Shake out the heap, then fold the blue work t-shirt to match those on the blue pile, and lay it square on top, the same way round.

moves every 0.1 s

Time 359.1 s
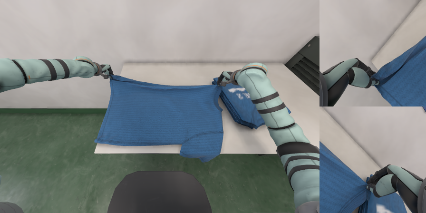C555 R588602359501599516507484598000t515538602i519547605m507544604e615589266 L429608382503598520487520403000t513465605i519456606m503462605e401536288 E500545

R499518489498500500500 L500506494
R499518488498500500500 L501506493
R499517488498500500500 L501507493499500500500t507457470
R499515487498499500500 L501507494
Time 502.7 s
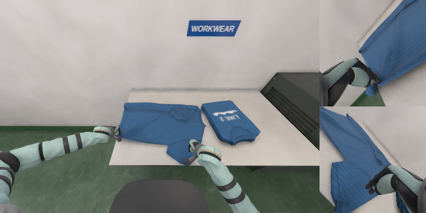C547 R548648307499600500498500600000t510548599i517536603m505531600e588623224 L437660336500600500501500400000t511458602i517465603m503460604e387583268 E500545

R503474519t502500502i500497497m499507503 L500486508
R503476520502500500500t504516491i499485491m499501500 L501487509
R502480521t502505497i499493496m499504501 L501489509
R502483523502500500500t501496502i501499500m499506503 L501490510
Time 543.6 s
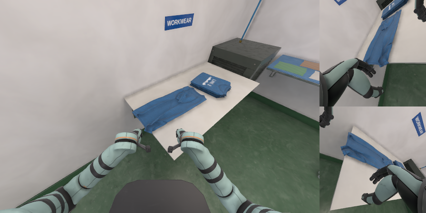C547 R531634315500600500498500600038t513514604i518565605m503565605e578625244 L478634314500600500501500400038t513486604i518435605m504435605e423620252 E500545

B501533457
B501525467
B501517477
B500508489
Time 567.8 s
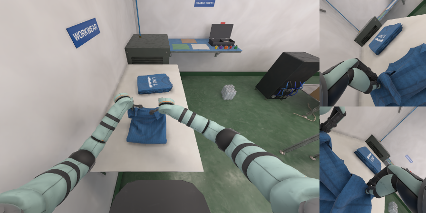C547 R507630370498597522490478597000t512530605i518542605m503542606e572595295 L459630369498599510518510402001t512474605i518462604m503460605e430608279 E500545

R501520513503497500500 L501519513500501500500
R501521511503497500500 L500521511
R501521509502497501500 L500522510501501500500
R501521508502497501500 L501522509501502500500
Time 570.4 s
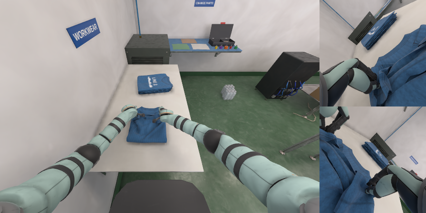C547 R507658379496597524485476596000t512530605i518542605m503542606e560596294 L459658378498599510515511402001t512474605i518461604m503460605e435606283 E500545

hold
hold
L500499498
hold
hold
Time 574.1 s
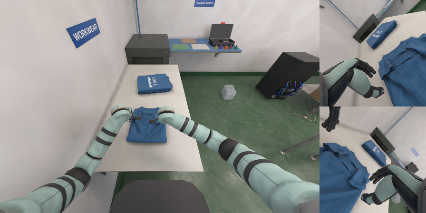C547 R508636354499599510494490599039t513514604i518565605m503565605e575603288 L459635353499600507519507402038t513486604i518435606m503435605e428617264 E500545

R501500468497502499500 L500500467497499500500
R501500466497501500500 L500500466498499500500e499509477
R501501465497501500500 L500501466498499500500e499508476
R501502466497502499500 L500502466497499500500e501508475
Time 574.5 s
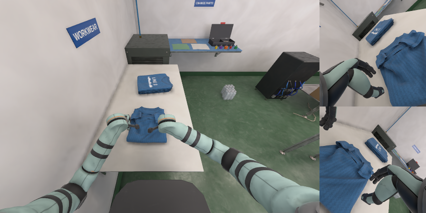C547 R509636337500600505496495600039t513514604i518565605m503565605e576609280 L458636337500600504521504402038t513486604i518435606m503435605e428621253 E500545

R501502466496502500500 L500503466
R501504465496501500500 L500504465498499499500
R501504469497501499500 L500503469498499500500
R501503476e499508486 L500502477498499500500
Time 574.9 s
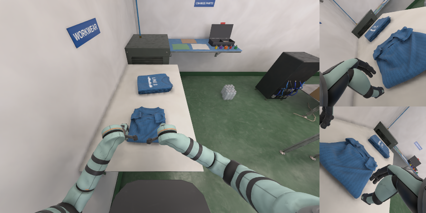C547 R509637323500600501498499600039t513514604i518565605m503565605e575615271 L458637323500600502522501402038t513486604i518435606m503435605e428624241 E500545

R500501485499501500500e501504493 L500502486
Re500501497 L501501494499500500500
hold
hold
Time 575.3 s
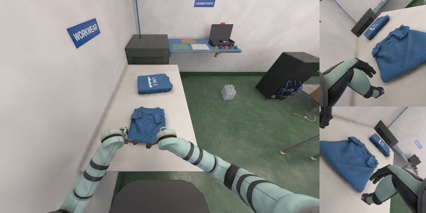C547 R509638320500600500499500600039t513514604i518565605m503565605e576616269 L458638319500600500522500403038t513486604i518435606m503435605e428624238 E500545

R500499500 L500499500
R501502502 L500501503
R502505506 L500504507
R502510511 L500509511500501500500
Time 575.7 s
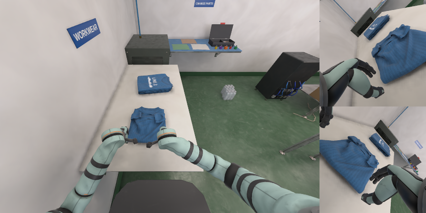C547 R510640322500600500499500600039t513514604i518565605m503565605e576616270 L458640321500600500522500403038t513486604i518435606m503435605e428624239 E500545

R502514513 L501513514
R502515513 L501515514
R502515511 L500516512500501500500e491497510
R501517508 L500516510
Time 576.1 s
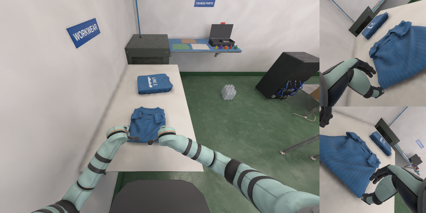C547 R510647327500600500499500600039t513514604i518565605m503565605e578614273 L458647327500600499521499402038t513486604i518435606m503435605e425622243 E500545

R501518507 L500517508501501500500
R502518506e504495505 L500518507501501500500
R501518504 L500518506
R501515502 L501515504500501500500
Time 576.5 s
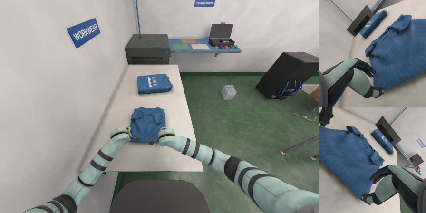C547 R510656330500600500499500600039t513514604i518565605m503565605e578613275 L458656331500600500520500402038t513486604i518435606m503435605e423622245 E500545

R501511501 L500511502
R501505500 L500505500
R500500499500499500500
hold
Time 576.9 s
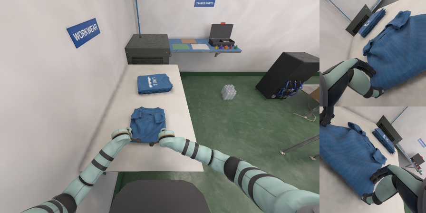C547 R510659331500600500498500600039t513514604i518565605m503565605e578613275 L458659332500600500519500402038t513486604i518435606m503435605e423621246 E500545

hold
R500500499 L501500499
R500502500 L501502499
R500504500 L500505499
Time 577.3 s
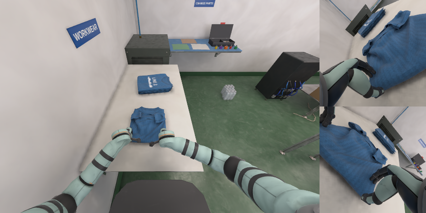C547 R510660331500600500498500600039t513514604i518565605m503565605e578613275 L458660332500600500519500402038t513486604i518435606m503435605e423621246 E500545

R501505500 L500506499501501500500
R501506500500501501500 L500506500
R500506500 L500506499
R500504499 L501505499
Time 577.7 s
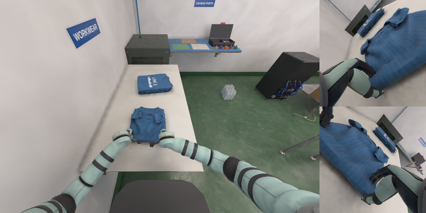C547 R510663331500600499499501600039t513514604i518565605m503565605e578613274 L458663332500600500518500402038t513486604i518435606m503435605e422621245 E500545

R501502499501500500500 L501503499
R501501500
hold
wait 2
R500500499 L500500499
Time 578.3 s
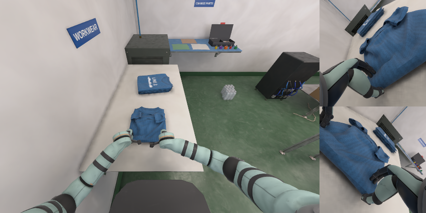C547 R510664331500600500499500600038t513514604i518565605m503564605e578613274 L458664332500600500518500402038t513486604i518435606m503436605e423621245 E500545

L500501499i500500499
R501500499 L500501499
R501501499 Lm500499501
Rm500501500 L500501500
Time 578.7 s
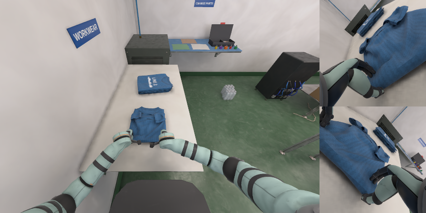C547 R510665331500600500499500600038t513514604i518565605m503564605e578613274 L458665332500600501518501402038t513486604i518435605m503436605e422621245 E500545

hold
R500500499 Li500500501
R500501500 L501501499
Rm500500501
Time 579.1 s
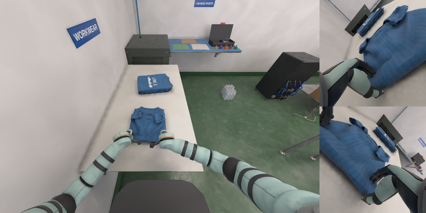C547 R510665332500600500499500600039t513514604i518565605m503565605e578613275 L458665332500600501518501402038t513486604i518436605m503436605e422621246 E500545

R500500499t500503500i500497500m500498501 Lt500497500i500502500m500503500
Rt500505500i500495500m500496500 L500501499t500495500i500505500m500505500
Ri500495500m500495500 Lm500505500
Rt500504500i500494500m500495500 L500501499t500496500i500505500m500505500
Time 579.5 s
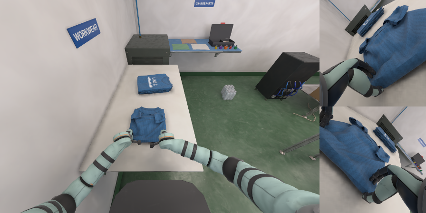C547 R510665332500600501499499600033t513517604i518562606m504562605e577613274 L458665332500600501518501402033t513483604i518438605m503438605e422621246 E500545

Rt500504500i500494500m500495500 Lt500496500i500505500m500505500
R500501499i500494500m500495500 Lt500496500i500505500m500506500
Rt500504500i500493500m500495500 Lt500496500i500505500m500506500
Rt500505500i500493500m500495500 Lt499495500i500506500m500506500
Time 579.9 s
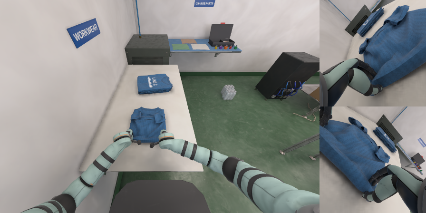C547 R510665332500600501499499600026t513519605i518557606m504557605e577613275 L458665332500600501518501402024t513480605i518442606m503444606e422621246 E500545

Ri500492499m500495500 Lt499495500i500506500m500506500
R501502498t500506500i500491499m500494500 Lt500494500i500506500m500507500
Rt500506500i500492499m500494500 Lt500494499i500507499m500507499
R500501499t500507499i500497499m500494499 Lt500493499i500508499m500507499
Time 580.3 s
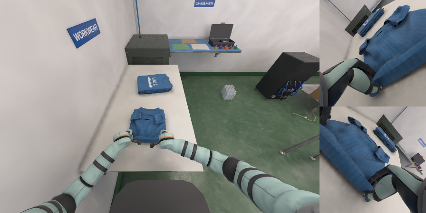C547 R510665332499600501499499600018t513521605i518552606m504553606e577613275 L458665332500600501518501402018t513478605i518446606m503448607e422621246 E500545

Rt500508499m500494499 Lt500492499i500508499m500508499
Rt500504499m500494499 Lt500498499
Rm500498500 L500501499i500507499m500502499
Rt501519494i499488496m500494497 Li500507500
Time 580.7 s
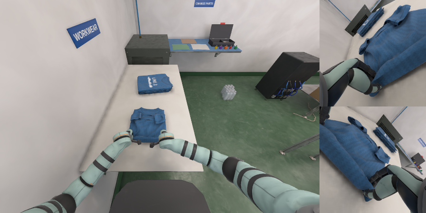C547 R510665332500600501499499600013t513524605i518550605m503549606e577613275 L458665332500600501518501402012t513477605i518452606m503454606e422621246 E500545

Rt504534484i498479490m501489494 Li500506499
R501501498t506542475i498473485m501486492 Lt501490497i499507497m500504498
R501501498t505537476 Lt502473491i498516492m501510496
Rt505537476 Lt505460480i498524485m501514493
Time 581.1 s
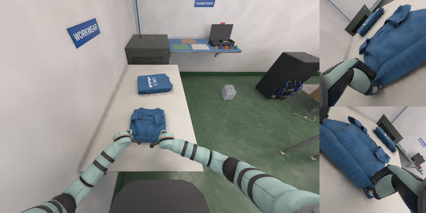C547 R510665332500600501499499600002t514531603i518546604m507545604e577613274 L458665332500600501518501402005t513474604i518457605m503456604e422621246 E500545

Ri498475485m497488494 Lt506460476i497525483m501514492
R500502499t505537476i498474485 Li497525484
Rm497487494 Lm500515491
Lt506462476i497527483m501516491
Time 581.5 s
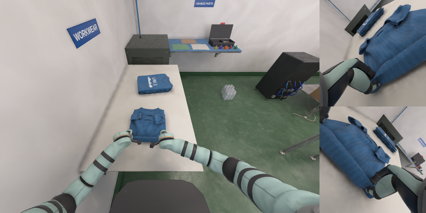C547 R510665332499600501499499600002t514531603i518546605m506545604e577613275 L458665332500600501518501402002t513471603i518457605m504456605e422621246 E500545

Rt505538475i498474484m498486493 Lt506462476i497528483
Rt506539475i498473484 Lt506461476m501517491
Li497529483
Lt507460475i497529482m502517490
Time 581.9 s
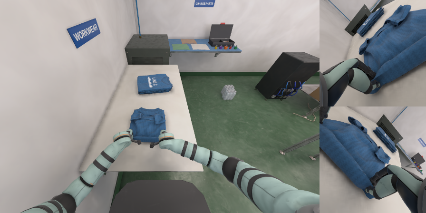C547 R510665332500600501499499600002t514531604i518545605m505545604e577613275 L458665332500600501518501402002t512471603i518458605m503456605e422621246 E500545

Rm499486493 Lt507459475i496529482m501518490
Li496529481
Rm499486492 Lt507458474
R501501500t506540474i498473484
R501499500m500486492 L501499499m501518489
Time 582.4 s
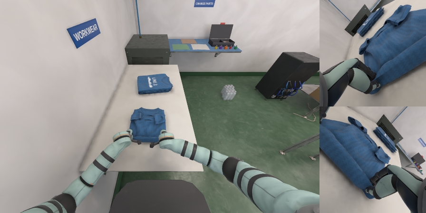C547 R510665332500600500499500600002t514530604i518545605m504544604e577613275 L458665332500600501518501402001t513472604i518459605m504457606e422621246 E500545

R501496500 L501496499
R501492500i498473483 L500492500
R501488501m501486492 L500489501t507457473
R501487501 L501487501
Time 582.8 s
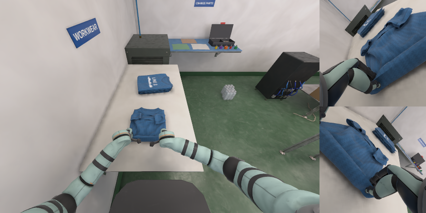C547 R510662332500600500499500600002t513530604i517545605m503544604e578613274 L458661332500600500518500402001t513472604i518459605m503458606e423621245 E500545

R500486500 L501486500
R500486500t506541473 L500486500
R500486501i498472483 L501486501
R500487501 L501487501499499500500
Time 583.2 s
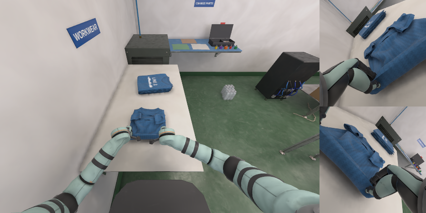C547 R510656333500600500499500600001t513530604i517544605m503544604e578613275 L458656333500600500518500402001t513472604i518459605m503458606e424621246 E500545

R501487501499500499500m501486492 L500487501
R501489501 L500489500500500500500
R500492500500500500500e501497504 L501492500
R500495499
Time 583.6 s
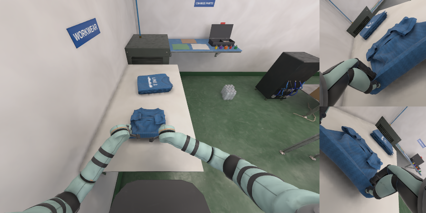C547 R510653333500600499499501600002t513530604i517544605m504544604e578612276 L458653333500600500519500402001t513472604i518459605m503458606e425622247 E500545

Rm500485492 L500497499
hold
L500499499
Rt506542473
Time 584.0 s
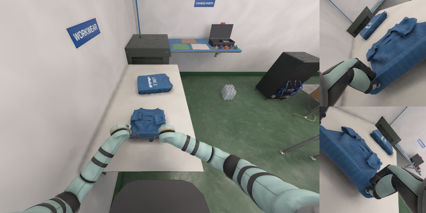C547 R510652333500600500499500600001t513530604i517544605m504543605e578612276 L458652333500600500519500402001t513472604i518459605m503458606e425622247 E500545

hold
R500497500 L500498499
R500493501i498472482 L500493501
R500488502501500500500 L500488502501500500500
R500483504502500500500 L501483504502500500500
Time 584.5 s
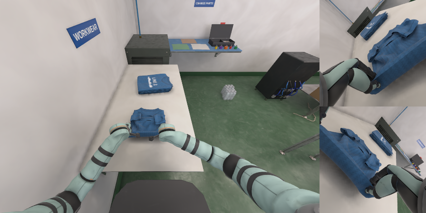C547 R510650334500600500499500600001t514530604i517544605m504544605e577612276 L458650334500600500519500402001t513472604i518459605m503458606e425621248 E500545

R500478505503500500500 L501478505502500501500e501498509
R500476505 L501476506502500501500
R501476506502500500500 L500476506503500500500
R500476506503500500500 L500476506
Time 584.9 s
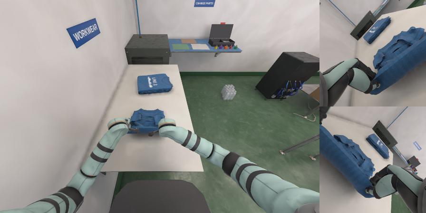C547 R510642336500600503499497600001t514530604i517544605m504544605e577610278 L458642337500600503519503402001t513472604i518459605m503458606e426621252 E500545

R500475506503500500500e499494509 L501475506502500501500
R500475506503500500500 L501475506503500501500
R501476506 L501476506503500501500
R500476505502500500500 L501476506502500501500
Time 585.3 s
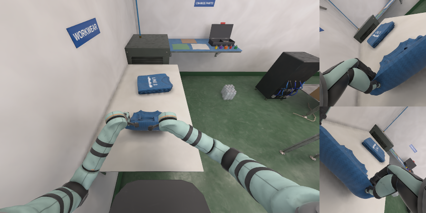C547 R510631340500600507499493600001t514530604i517544605m504544605e575608282 L458631340499600507519507402001t513472604i518459605m503458606e429620256 E500545

R500475506503500500500 L501476506502500501500
R500475506503500500500 L500475505503500501500e503496513
R500476505504500500500 L500475505504500501500e502495513
R500476506504500500500 L501476506504500501500e504495513
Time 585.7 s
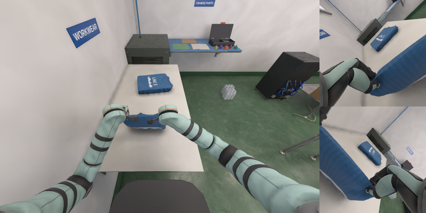C547 R510620343500599512499488599001t514530604i517544605m504544605e573606284 L458620343497599512519512402001t513472604i518459605m503457606e431618262 E500545

R501475507504500500500 L501475507504500500500e505495513
R501476506504500500500 L501475507504500500500e504494513
R500475506504500500500 L501476506504500501500
R501475506504500500500 L501476506504500501500
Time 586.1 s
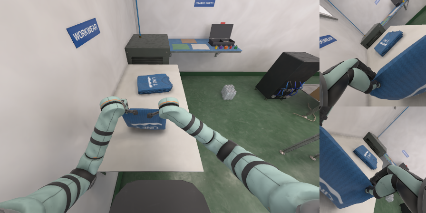C547 R510609347500598518499482598001t514530604i517544605m504544605e572603288 L459609347497598517518518403001t513472604i518458605m503457606e433616267 E500545

R501476506504500500500e499491510 L501475506504500501500
R501476505504500500500e500490510 L501475506504500501500
R501475505505500500500 L501476505504500501500
R501475504505500500500 L501475503504500501500e497490514
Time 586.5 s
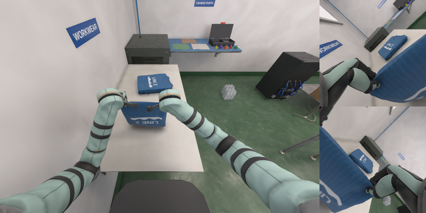C547 R510599350500597524498476597001t514530604i517544605m504544605e571599291 L459599350496597523518523404001t513472604i518458605m503457606e436613273 E500545

R502475502504500500500 L502475502505500501500e492488515
R502475500504500500500 L502475501505500501500e496490514
R502475500504500500500 L502475500504500501500e503491513
R504475500505500500500 L503474500504500501500e507492512
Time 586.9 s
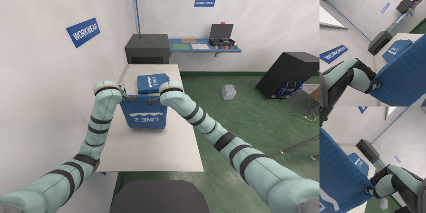C547 R511588351500596529498471596001t514530604i517544605m504544605e569596294 L459589351494596529518530406001t513472604i518458605m503457606e435609279 E500545

R506474500505500500500 L506473500505500500500e508491512
R507474499505500500500 L508474499505500500500e503489514
R507474499505500500500 L508474499504500501500e499486515
R508476499504500500500 L508476499504500501500e502487514
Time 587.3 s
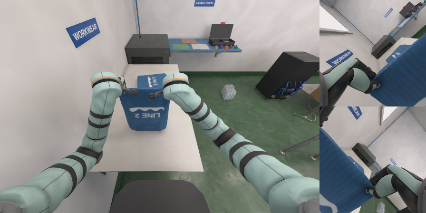C547 R514577352499593536498464593001t514531604i517544605m504544606e568593297 L462578352493593535518536408001t513472604i518458605m503457607e437604285 E500545

R509477499504500500500m500484490 L509477499505500501500e506489511
R510479498504501500500 L510479498504500501500e504489511
R512480497504501500500 L512480497504500501500e502487512
R514482496504500500500 L514482496e507489511
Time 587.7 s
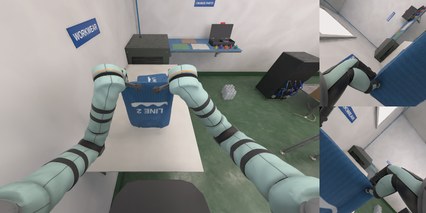C547 R518569352500591542499458591001t514531604i517544605m504544606e569591298 L466569352492591541517542411001t513472604i518458605m503457607e439599290 E500545

R517483495503500500500 L517482494503500500500
R520484493503500500500 L520483493503500500500
R521485492503500500500 L521485492503500501500
R518488493502500500500 L518488493503500501500
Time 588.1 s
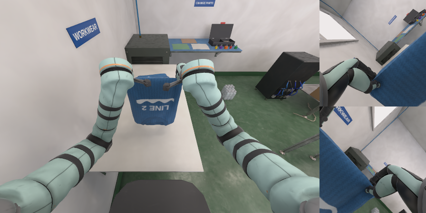C547 R526562349499589546498454589001t514531604i517544605m504544606e573591298 L474562350491589545517546413001t513472604i518458605m503457607e448596293 E500545

R513492494 L513492494
R506495497501501500500 L506495497
hold
hold
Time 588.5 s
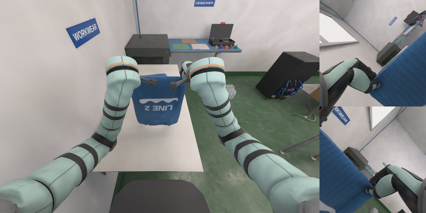C547 R530560349499588547499453588001t514531604i517544605m504544606e574591297 L478560349491588546517547413001t513472604i518458605m503457607e451595294 E500545

R499498498 L499499498
hold
hold
hold
hold
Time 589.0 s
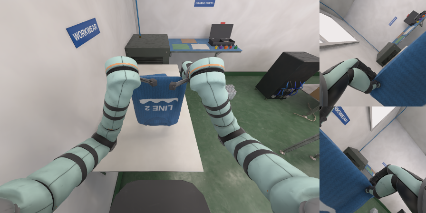C547 R530560348499588547499453588001t514531604i517544605m504544606e574591297 L478560349491588546517547413001t513472604i518458605m503457607e451595294 E500545

R499498498
hold
hold
hold
hold
hold
hold
hold
hold
hold
hold
hold
hold
hold
hold
hold
hold
hold
hold
hold
hold
hold
hold
hold
hold
hold
hold
hold
hold
hold
hold
hold
hold
hold
hold
hold
hold
hold
hold
Li495530480
hold
hold
hold
hold
hold
hold
hold
hold
hold
hold
hold
hold
hold
hold
hold
hold
hold
hold
hold
hold
hold
hold
hold
hold
hold
hold
hold
hold
hold
hold
hold
hold
hold
hold
hold
hold
Li495530480
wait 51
Rt506542472
hold
hold
hold
hold
hold
hold
hold
hold
hold
hold
hold
hold
hold
hold
hold
hold
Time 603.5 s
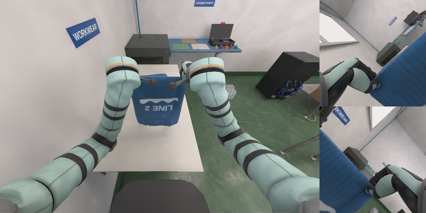C547 R530560348499588547499453588001t513530604i517544605m504544606e573591297 L478560349491588546517547413001t513472604i518458605m503457607e451595294 E500545

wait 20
Lm502519488
hold
hold
Li495530480
hold
hold
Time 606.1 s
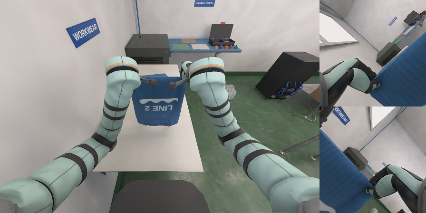C547 R530560348499588547499453588001t513530604i517544605m504544606e573591297 L478560349491588546517547413001t513472604i518458605m503457607e451595294 E500545

B500498500
B498491500
B494479500
B490466500
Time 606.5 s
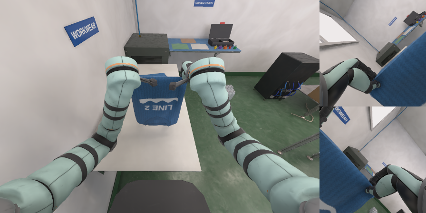C547 R531560348500588547499453588001t513530604i517544605m504544606e575591297 L479561348492589546517546413001t513472604i518458605m503457607e453595293 E500545

B487455500
B485447500
B484443500
R499498499500499500500 B484443500
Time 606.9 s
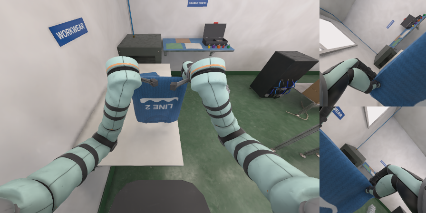C547 R530560348499588547499453588001t513530604i517544605m504544606e569591298 L478560349491588546517547413001t513472604i518458605m503457607e448595295 E500545

B485447500
R495499500 B487453500
B490463500
B493475501
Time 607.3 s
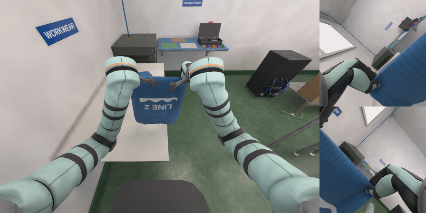C547 R529560349498588547499453588001t513530604i517544605m504544606e570591298 L477560349491588546517547413001t513472604i518458605m503457607e448596294 E500545

B496488501
B499495502
B500494505
B501490511
